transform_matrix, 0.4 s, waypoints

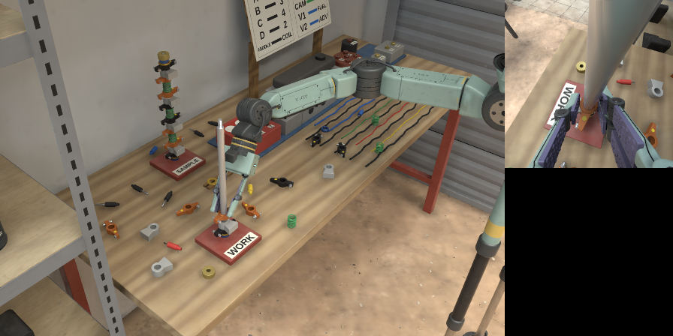R 546 646 827, -26 59 -76, 88 47 6, 27. Base. Camera -232 1190 1674, 62 -50 -61, -63 -78 0
matrix: -0.394 0.881 -0.264 0.546 0.654 0.470 0.593 0.646 0.646 0.061 -0.761 0.827; gripper: 0.027
base: 0.000 0.000 0.000

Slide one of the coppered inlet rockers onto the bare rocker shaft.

matrix: -0.395 0.881 -0.259 0.546 0.655 0.468 0.593 0.645 0.644 0.065 -0.762 0.817; gripper: 0.023
